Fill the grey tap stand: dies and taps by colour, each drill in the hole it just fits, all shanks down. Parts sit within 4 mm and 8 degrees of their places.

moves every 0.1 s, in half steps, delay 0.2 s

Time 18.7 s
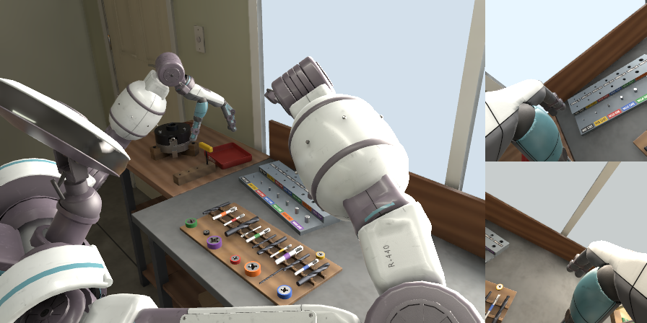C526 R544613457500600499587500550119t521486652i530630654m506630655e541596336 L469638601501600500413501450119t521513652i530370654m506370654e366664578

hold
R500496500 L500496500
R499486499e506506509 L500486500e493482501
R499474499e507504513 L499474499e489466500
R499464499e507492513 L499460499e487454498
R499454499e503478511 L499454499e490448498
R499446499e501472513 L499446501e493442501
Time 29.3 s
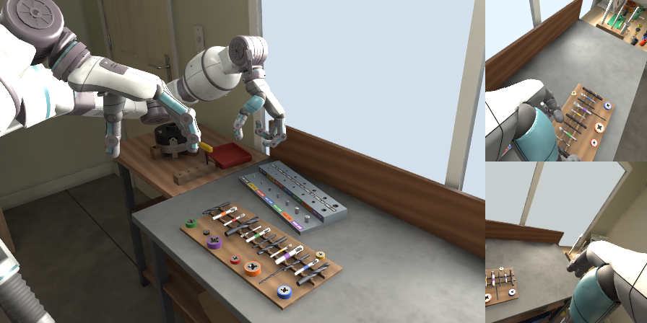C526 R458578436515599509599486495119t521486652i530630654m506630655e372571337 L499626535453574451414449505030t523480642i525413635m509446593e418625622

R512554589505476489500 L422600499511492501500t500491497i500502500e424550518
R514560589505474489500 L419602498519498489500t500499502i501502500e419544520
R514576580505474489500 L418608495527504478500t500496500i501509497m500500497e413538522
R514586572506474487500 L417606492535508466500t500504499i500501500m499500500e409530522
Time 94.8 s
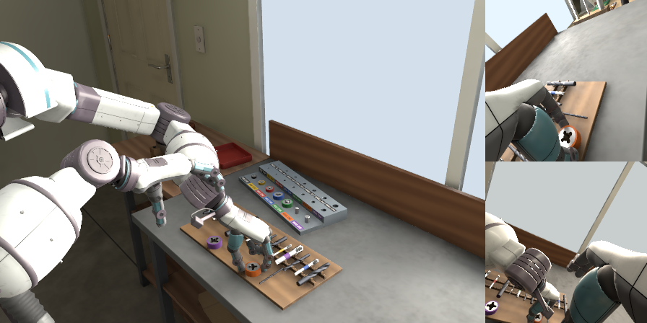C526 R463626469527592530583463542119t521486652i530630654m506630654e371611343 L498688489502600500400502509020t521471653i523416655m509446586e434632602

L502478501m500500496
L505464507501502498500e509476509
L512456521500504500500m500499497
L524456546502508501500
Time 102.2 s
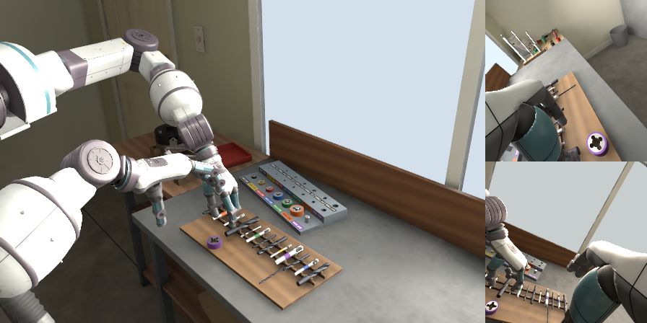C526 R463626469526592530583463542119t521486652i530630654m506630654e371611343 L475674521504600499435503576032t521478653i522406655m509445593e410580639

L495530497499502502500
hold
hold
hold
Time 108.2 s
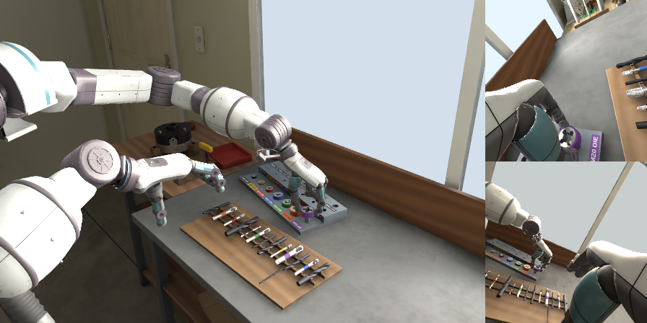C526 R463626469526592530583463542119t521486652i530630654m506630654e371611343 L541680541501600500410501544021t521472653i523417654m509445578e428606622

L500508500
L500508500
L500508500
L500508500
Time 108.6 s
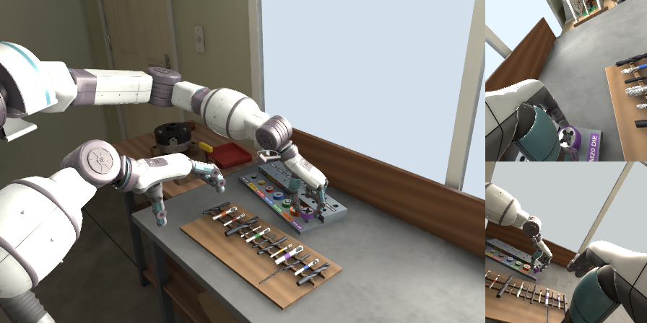C526 R463626469526592530583463542119t521486652i530630654m506630654e371611342 L541681541500600501410500544021t521472653i523417654m509445578e428606621

L500510500
L500510500t503480495
L500510500
L500508500
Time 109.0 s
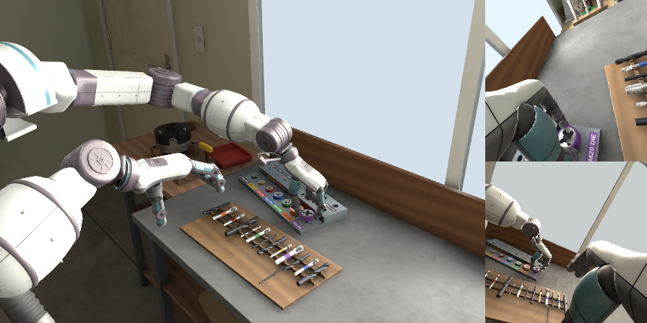C526 R463626469526592530583463542119t521486652i530630654m506630654e371611343 L541683541500600501410500544021t521472653i523417654m509445578e428607621

L498510499
L498510499
L500508500
L500504500
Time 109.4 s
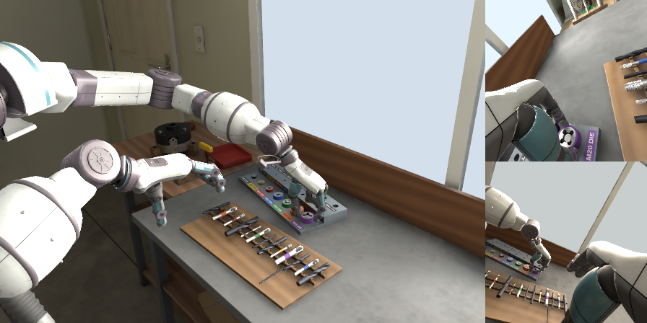C526 R463626469526592530583463542119t521486652i530630654m506630654e371611343 L541686541500600501410500544021t522472653i523417654m509445578e428608621

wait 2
Lt501485497i502513497
Lt500495499i500505499
Lt500501500i500499500
hold
Lt500501500i500499500
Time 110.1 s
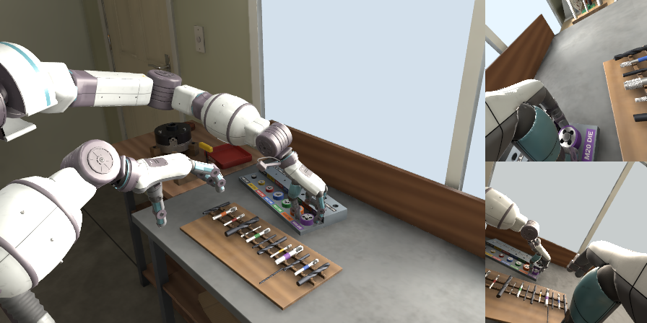C526 R463626469526592530583463542119t521486652i530630654m506630654e371611342 L541686541500600501410500544022t522472653i523416655m509445578e428608621

hold
Lt500502500i500497500
Lt500504500i499494500m500501504
Li499493500m500501507
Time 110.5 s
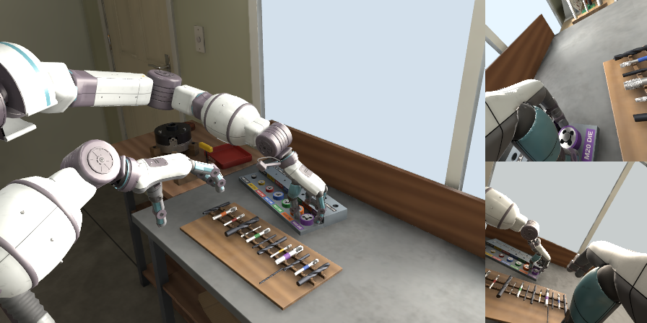C526 R463626469526592530583463542119t521486652i530630654m506630654e371611342 L541686541500600501410500544024t522474653i523414655m509445578e428608621

Lt499501500i499496500m500500507
L500496500m500500508
L498478499m500500507
L496456500496502503500t500499500m500500507
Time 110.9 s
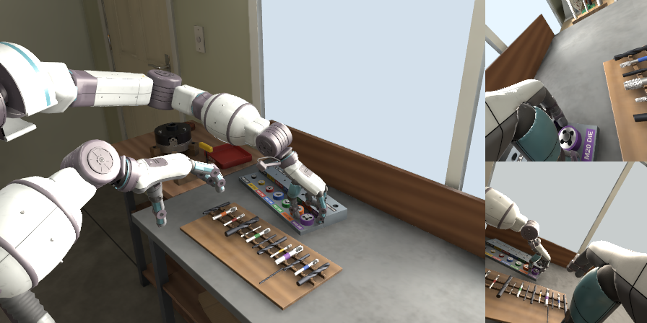C526 R463626469526592530583463542119t521486652i530630654m506630654e371611342 L541686541500600501410500544030t522477653i522408655m509445585e428608621

L480448499488510510500m500500503
L462454499479520519500t500498500i500502500m500500502
L442462500469528527500t500495500i501505500e478486522
L425470498462532532500t500492500i501509500e472508520
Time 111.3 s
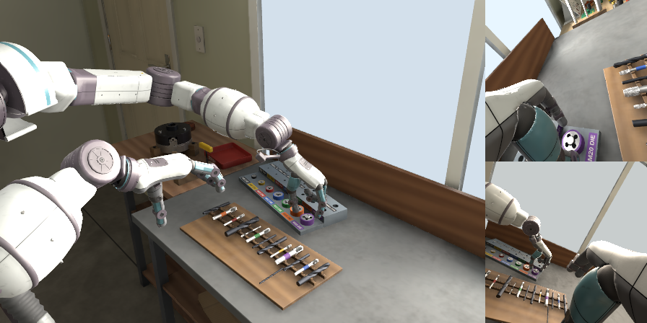C526 R463626469526592530583463542119t521486652i530630654m506630654e371611342 L538678541496600496412498548029t521476653i522408655m509446592e427604624

L400480495457532532500t500489500i501511500e462504528
L381484492456528530500t500497499i500503499
L375492491463518520500t500501500i500501500
L377500491472506511500t499500500i500501500
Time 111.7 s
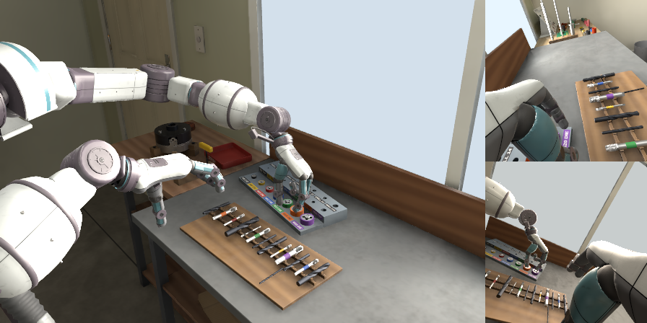C526 R463627469526592530583463542119t521486652i530630654m506630654e371611342 L520673539474593475425497566015t522467653i523417655m509446592e419602630

L394514492481498502500t500498501
L420526494488492496500t500496500i500503500
L454538497t501496499i501504499
L480542499498496499500t501489497i502511497m500500497
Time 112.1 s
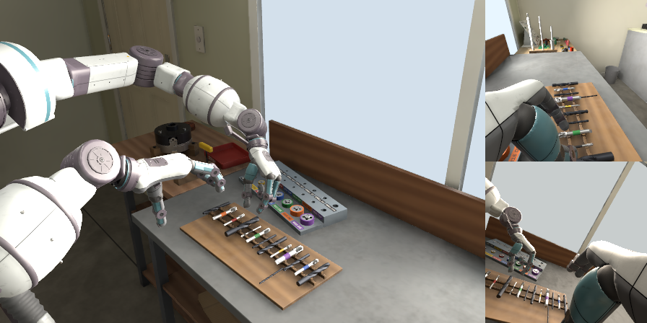C526 R463626469527592530583463542119t521486652i530630654m506630654e371611343 L496674536470586460427506568014t521466653i523419655m509446593e411585638

L496532500498498499500t500501500i500499500m500500501
Lt500495499i500503499m500500499
Lt501492498i501507498m500500497
Lt501485496i502515496
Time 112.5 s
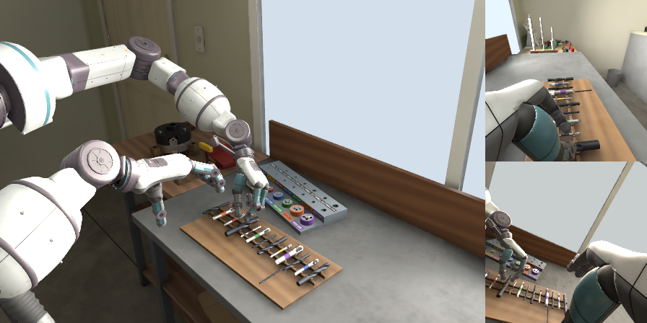C526 R463627469526592530583463542119t521486652i530630654m506630654e371611343 L493680536471586458426508567007t522462652i524423654m509446592e410586638

Lm500500496
L500510500502500501500t498509503i498490503m500500504
L500522500504500502500t499513504i498486504m500501504
L500530500505500503500t499512503
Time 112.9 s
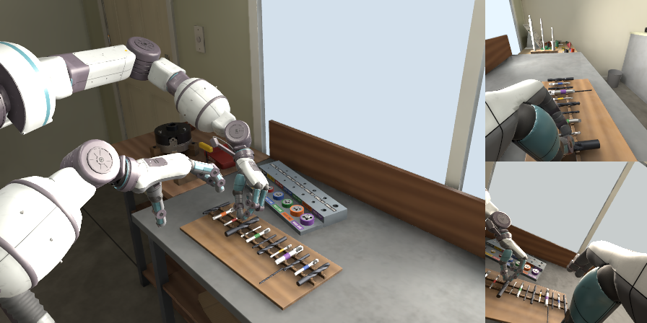C526 R463626469527592530583463542119t521486652i530630654m506630654e371611343 L493680536471586458426508567000t523451650i525434651m509446588e410586638

L500530500505500503500m500500502
L498524499
L500518500504500502500
L500510500
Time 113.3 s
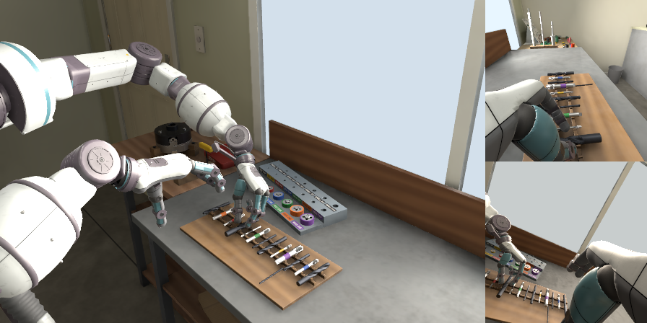C526 R463626469526592529583463542119t521486652i530630654m506630654e371611343 L493686536470587461426504567010t521463653i523421655m509446593e411591637

hold
hold
Lt500499500i500501500
Lt500495500i500504500
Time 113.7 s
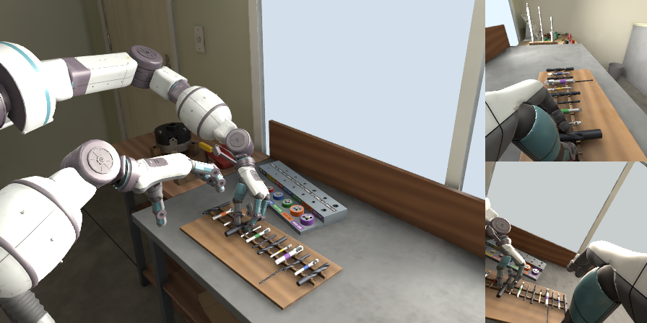C526 R463626469526592530583463542119t521486652i530630654m506630654e371611343 L493687536469587462426503567010t522464653i523420655m509446593e411592637

hold
Li500505500
Lt500496500i501505500
Li501505500
Lt500498499i500502499m500500499
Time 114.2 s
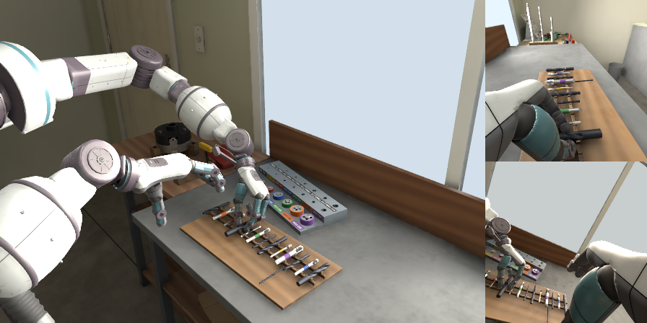C526 R463626469526592530583463542119t521486652i530630654m506630654e371611343 L493687536469587462426503567004t522459653i524424655m509446593e411592637

Lt500492497i501508497m500500497
Lt501486495i502514495m500501496
Lt502485495i503515495m500501496
Lm500500496
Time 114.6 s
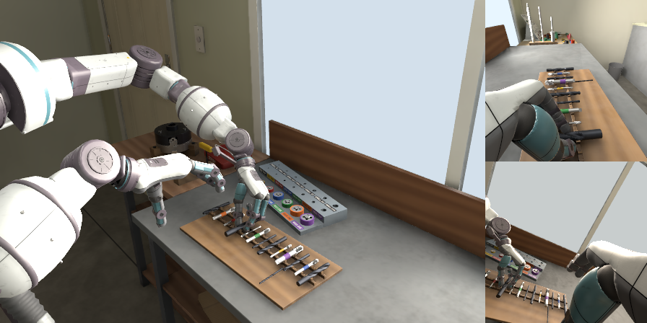C526 R463626469526592530583463542119t521486652i530630654m506630654e371611343 L493687536469587462426503567001t521458653i524426655m509446591e411592637

Lm500500496
Li502515495m500500496
Lm500500496
hold
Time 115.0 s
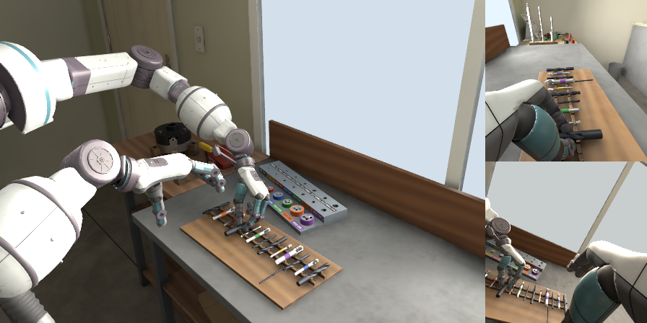C526 R463626469526592530583463542119t521486652i530630654m506630654e371611343 L493687536469587462426503567000t522457652i525427655m509446587e411592637

L500498500t502486496m500500496
L500486500
L502470501501502498500
L511448501505506494500m500499498
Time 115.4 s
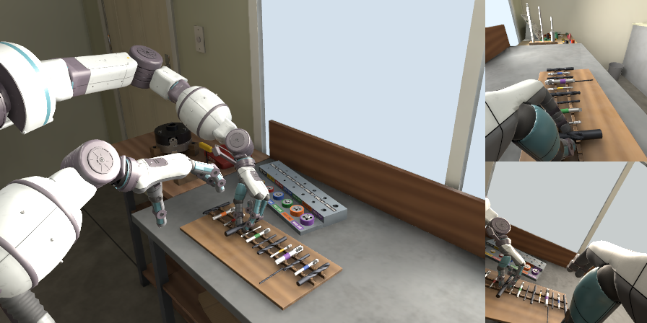C526 R463626469526592530583463542119t521486652i530630654m506630654e371611343 L493687536469587462426503567000t522457652i524427655m509446582e411592637

L523436503510514489500
L546432507517526479500
L566442511522536469500m500498499
L584450515522542460500
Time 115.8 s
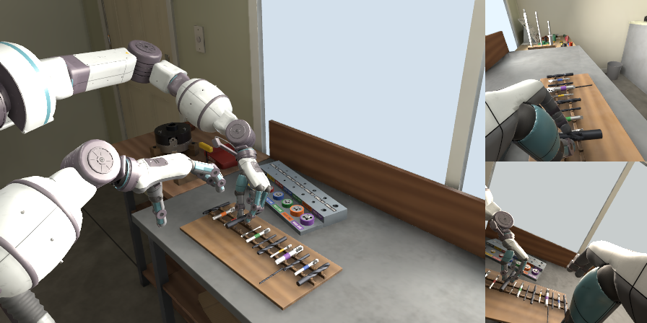C526 R463626469527592530583463542119t521486652i530630654m506630654e371611343 L496677537472591468431504572001t522458653i524427655m509446580e412588637

L591458519520542456500e531548473
L592464521515542452500
L590470522511540447500
L587476523507538445500
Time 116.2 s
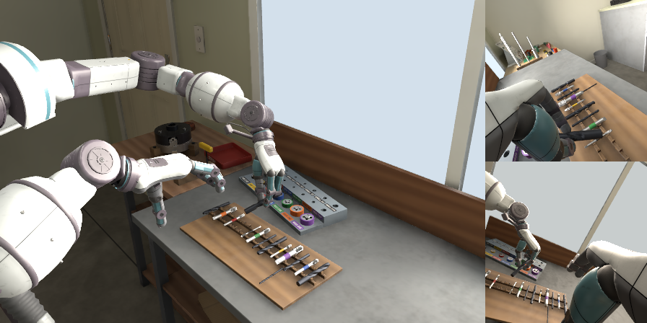C526 R463627469526592529583463542119t521486652i530630654m506630654e372611343 L514668541493599488456508589002t522458653i524427655m509444579e417598632

L584480524503536444500
L583482526501532440500
L579486526499526439500
L575490524497522438500
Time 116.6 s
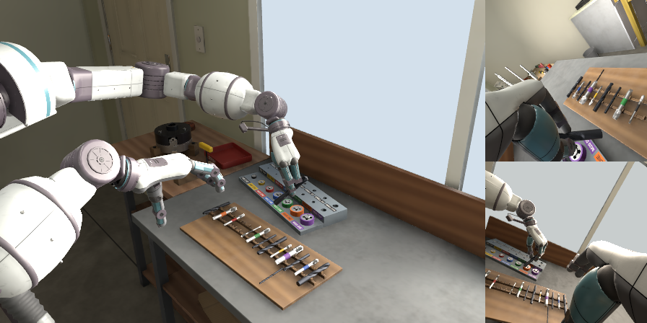C526 R463626469527592529583463542119t521486652i530630654m506630654e371611342 L533663546529595489486516598002t522458653i524427655m509444579e419605629

L574492521496520440500
L568498520497518443500e494570477
L561504517497514447500e495576470
L551512514497510456500e494574468
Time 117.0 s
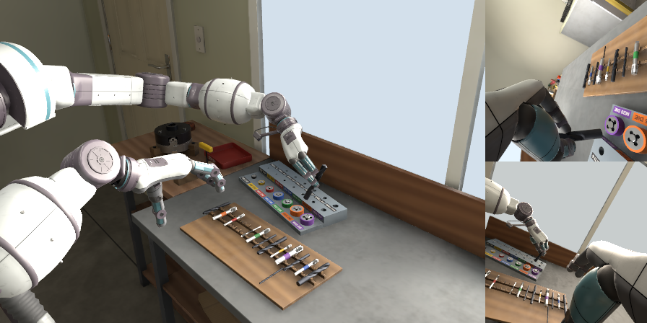C526 R463626469527592529583463542119t521486652i530630654m506630654e371611342 L552659551566572479511519598002t522458653i524427655m509444579e418616626

L539518511497506465500e497570465
L527520509497504474500e496554471
L515520505498502481500
L508516502499500488500
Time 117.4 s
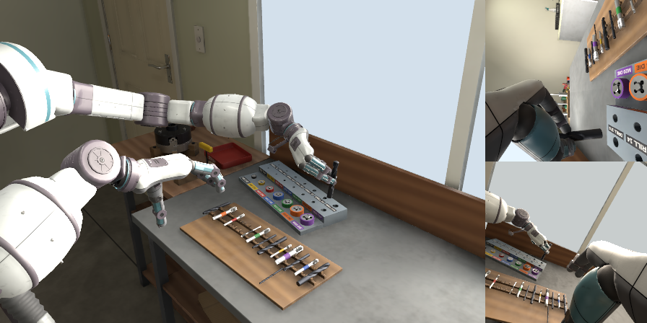C526 R463626469526592529583463542119t521486652i530630654m506630654e371611343 L561661554580555474520517596002t522458653i524427655m509444579e417630619

L503512499501500494500
hold
hold
hold
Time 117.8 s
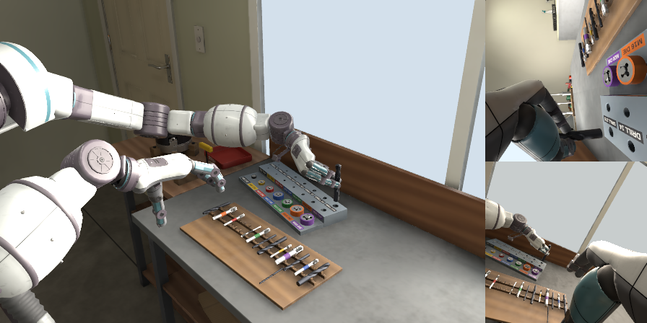C526 R463626469526592529583463542119t521486652i530630654m506630654e371611343 L563665554583548473522515596002t522458653i524427655m509444579e417634617

hold
L500500500
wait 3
L498500499t503485495i502514495
L497504501
L497508501
L497510501
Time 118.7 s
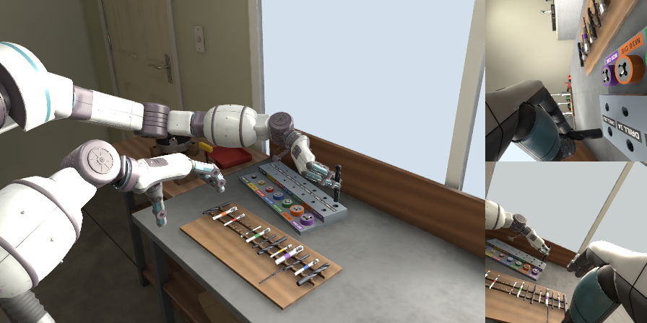C526 R463626469526592530583463542119t521486652i530630654m506630654e371611343 L562665554583549473522515596002t523458653i524427654m509444579e416634617

L498510499498500499500
L498510499
L498510499
L499508502
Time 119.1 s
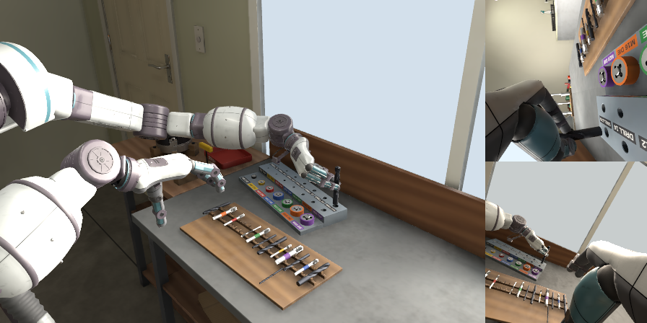C526 R463626469526592530583463542119t521486652i530630654m506630654e371611343 L562667554583548473522516596002t523458653i524427654m509444579e416636616

L499506502
L500506500
L500504500
L500504500
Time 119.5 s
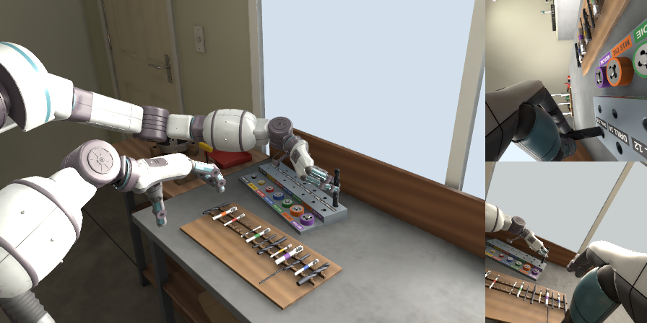C526 R463626469526592530583463542119t521486652i530630654m506630654e371611343 L562669554583548473522516596002t523458653i524427654m509444579e416637616

L500506500
L498510499
L500498500
L500498500
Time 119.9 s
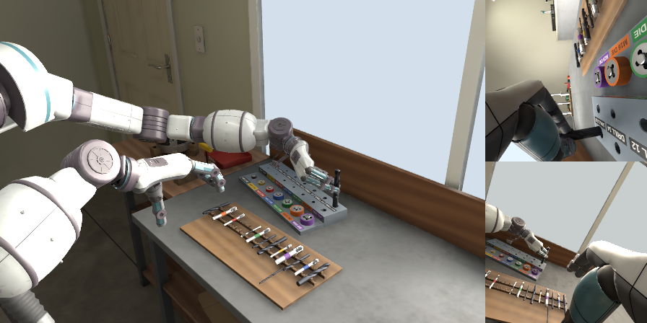C526 R463626469527592530583463542119t521486652i530630654m506630654e371611343 L562669554583548473522516596002t523457652i524427654m509444579e416637615

Lt501486496
hold
hold
hold
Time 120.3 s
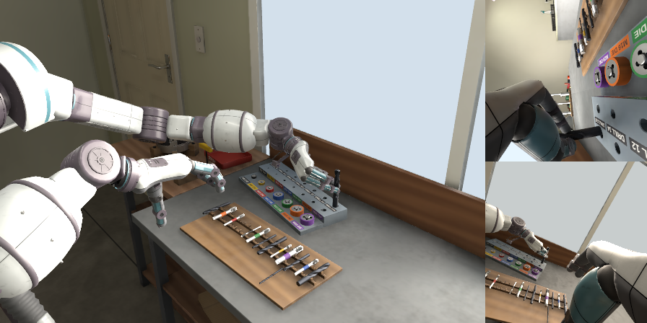C526 R463627469526592530583463542119t521486652i530630654m506630654e371611343 L562669554583548473522516596002t523457653i524427654m509444579e416637616

L500496500
L500494500501500498500
L498494499507500495500
L498498499513500493500
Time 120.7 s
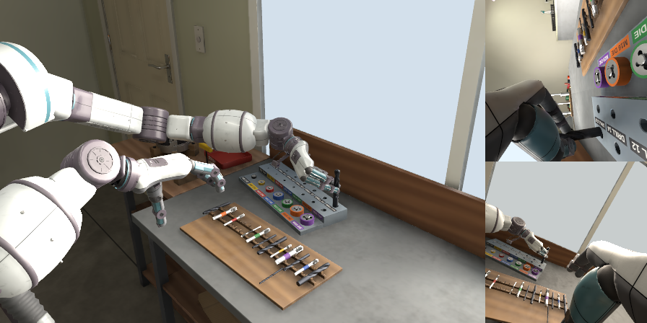C526 R463626469526592530583463542119t521486652i530630654m506630654e371611343 L562669554583548473522516596002t523458653i524427654m509444579e416637616

hold
L498498499504500497500
hold
hold
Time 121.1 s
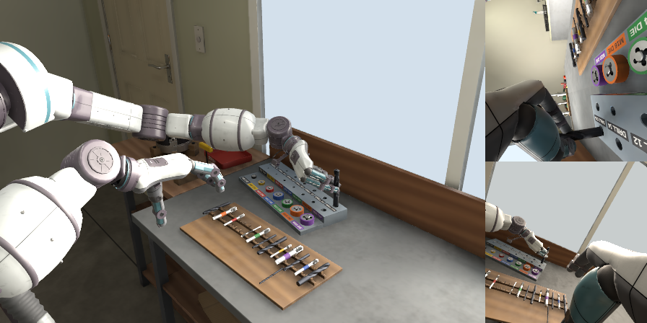C526 R463626469526592530583463542119t521486652i530630654m506630654e371611342 L562668554585546476523509597002t523458653i524427654m509444579e415636617

hold
L500498500
L500498500499500502500
hold
L502498501499500502500
L502500501499500502500
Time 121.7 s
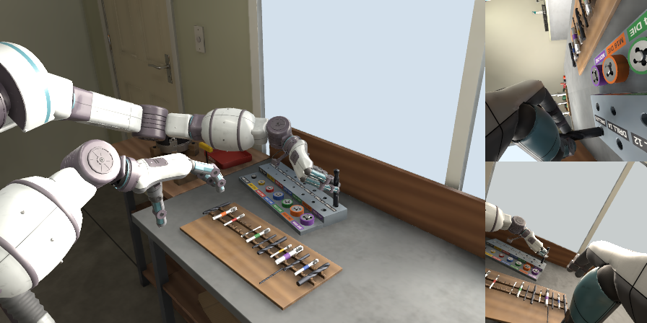C526 R463626469526592530583463542119t521486652i530630654m506630654e371611343 L562668554585547475523510597002t523458653i524427654m509444579e415636617

L502498501499500502500
L500500500499500502500
hold
L498502499
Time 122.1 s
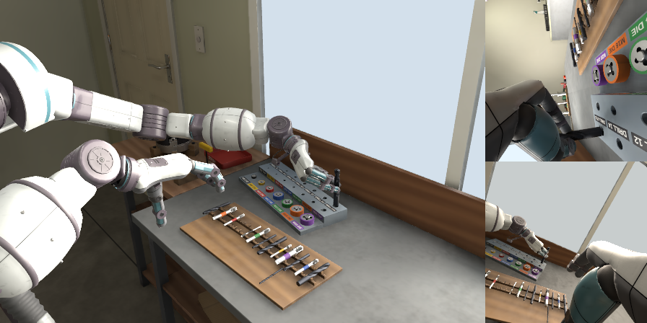C526 R463626469526592529583463542119t521486652i530630654m506630654e371611343 L562668554584548475523510597002t523458653i524427654m509444579e416636617

L498504499
hold
L500504500
L500504500
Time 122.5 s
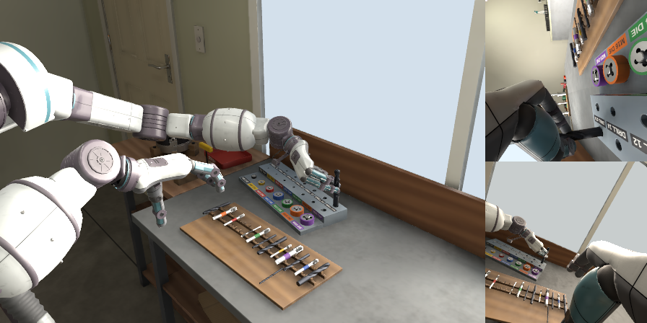C526 R463626469526592530583463542119t521486652i530630654m506630654e371611343 L562669554584548475522511597002t523458653i524427654m509444579e416636616

L500508500
L500510500
L500512500
L500510500
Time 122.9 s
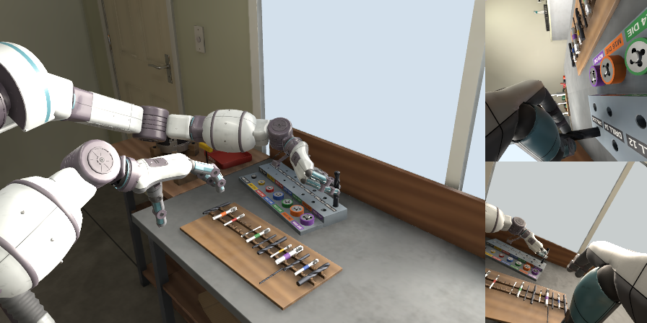C526 R463626469526592530583463542119t521486652i530630654m506630654e371611343 L562671554584548475523511597002t523458653i524427654m509444579e416637616

L500510500
L500510500
L497512501
L499512502
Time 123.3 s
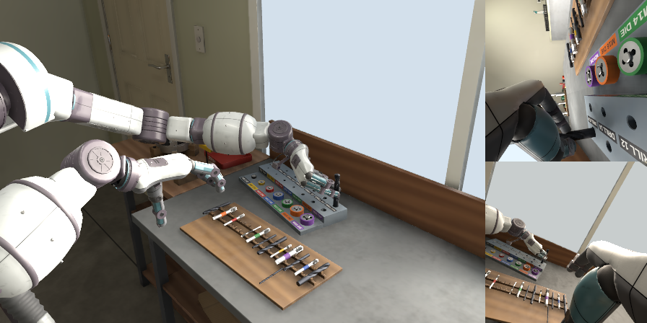C526 R463626469526592529583463542119t521486652i530630654m506630654e371611343 L562673554584548475523511597002t523458653i524427654m509444579e416638615

L500512500
hold
L500502500
hold
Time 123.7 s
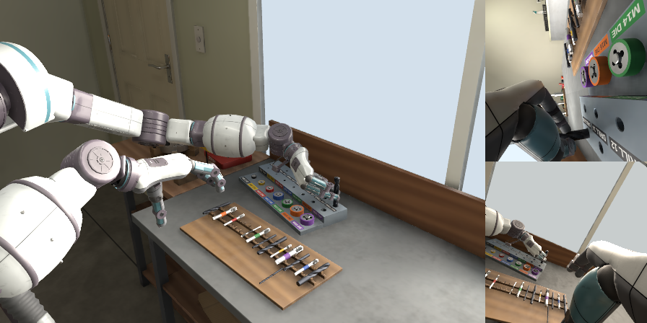C526 R463626469526592529583463542119t521486652i530630654m506630654e371611342 L562675554584548475523511597002t523457653i524427654m509444579e415640614

hold
hold
Lt500493498i501507498
Lt501500500i500501500
L498500499t500501500i500499500
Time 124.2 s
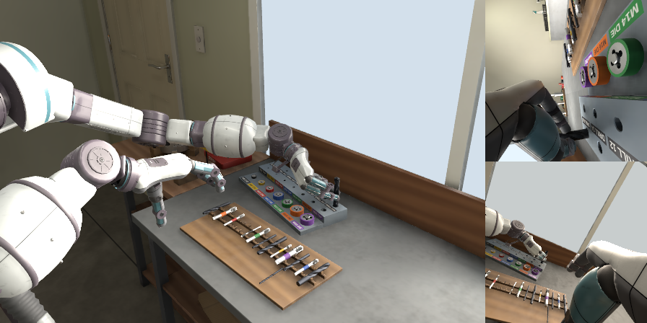C526 R463626469526592530583463542119t521486652i530630654m506630654e371611343 L562675554584548475522511597002t523458653i524427654m509444579e415640614

Le502492505
Lt500501500i500499500
Li500499500
Lt500502500i500498500
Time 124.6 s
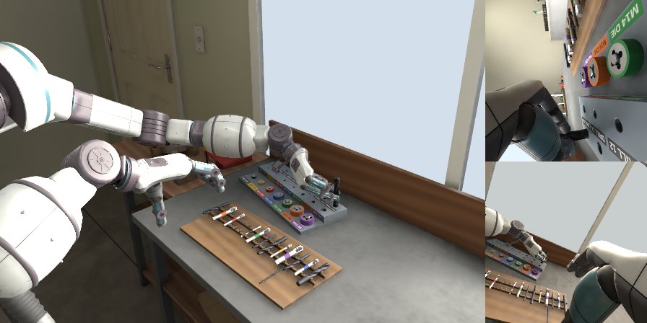C526 R463626469526592530583463542119t521486652i530630654m506630654e371611343 L562675554584548475522511597005t523459653i524425655m509444579e416639615

Li500498500
hold
Lt499501500i499498500m500502504
L489492504t499501500m500500507
L469480509m500504508
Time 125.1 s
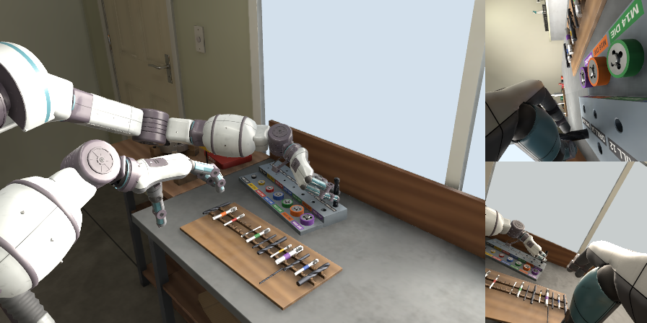C526 R463626469526592530583463542119t521486652i530630654m506630654e371611343 L562675554584548475522511597008t523462653i524423655m509444580e416639615

L451468505502498510500t499500500i500501500m499500511
L443466489503496526500t500495499i501505499m499500507
L446466469504492542500t499499500i500501500m500499505
L453476455503488553500t500499500i500501500
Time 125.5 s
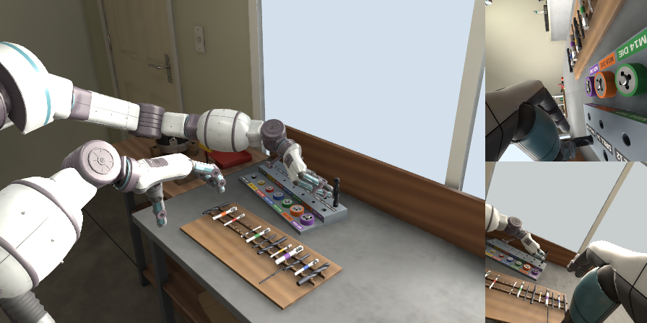C526 R463626469527592530583463542119t521486652i530630654m506630654e371611343 L552669554579557478519512597005t522460653i524424654m508446592e411631623

L463484448505484558500t500502501i500498501m500500501
L469490445504480560500t500501500i499500500
L473490442505478558500t500494498i501507498m500500498e547498468
L471492432504474560500t500499500i500501500m500499500e547534450
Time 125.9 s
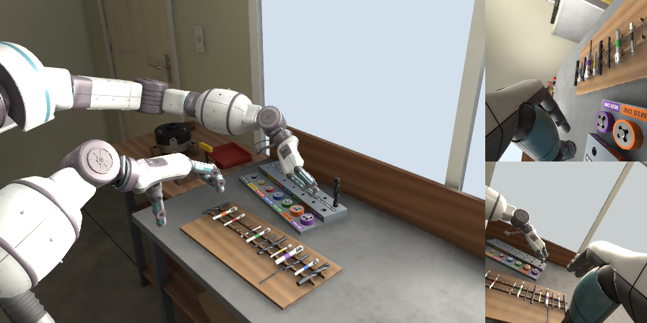C526 R463627469526592529583463542119t521486652i530630654m506630654e371611342 L544668544557581487504513599006t522461653i524423655m508446593e418613627

L471498423502468563500t500494499i501506499m500500499
L474498418500462563500t501491498i501509498m500500496
L473502415498460562500t500502501i500498501m500500501
L470504412496456558500
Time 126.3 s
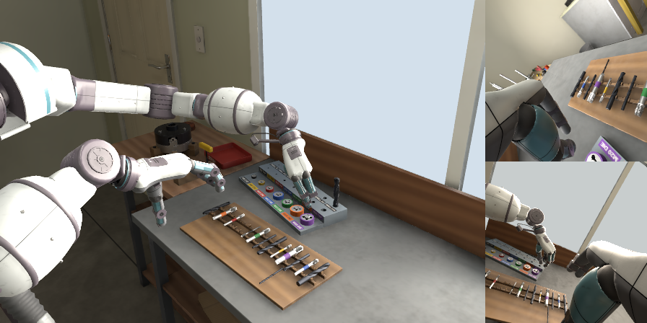C526 R463626469526592529583463542119t521486652i530630654m506630654e372611343 L537668530519598496478509597000t522455652i524430654m509445591e428619616

L468506412492454556500t499507502i499492502m500500503
L468514417486452551500
L467520419481450547500
L471526432480456539500
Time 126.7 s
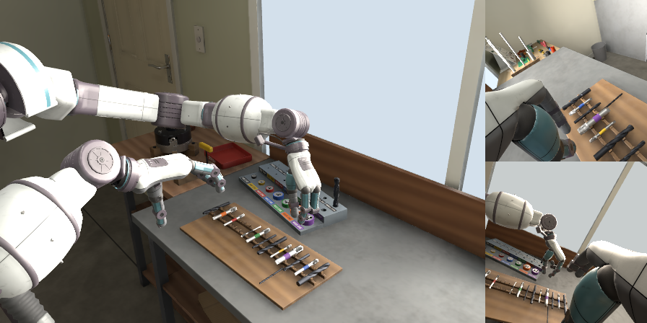C526 R463626469526592529583463542119t521486652i530630654m506630654e371611343 L529669512481598490447499585004t521459653i524425655m509445593e436624606

L475532447480464530500
L485540468484474519500
L492544485488484510500
L497530496
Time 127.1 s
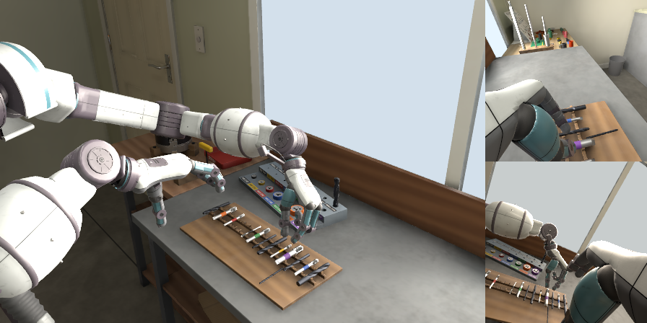C526 R463626469526592530583463542119t521486652i530630654m506630654e371611343 L523676500465589471428494569004t521459653i524424655m509445593e434631603

L498514499497498501500
hold
L500500500
Le503492504
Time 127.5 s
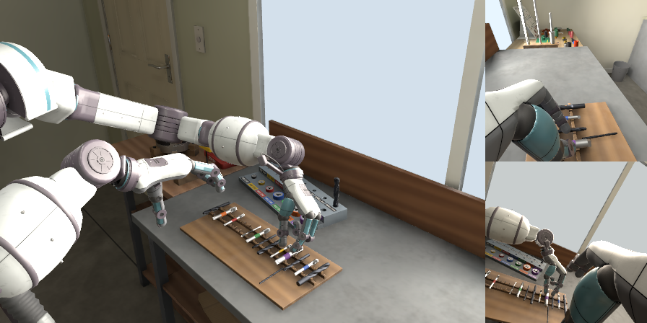C526 R463626469526592530583463542119t521486652i530630654m506630654e371611343 L523679499464587467426495567004t521459653i524424655m509445593e433633603

L501510503
L501522503
L499532502
L498532499
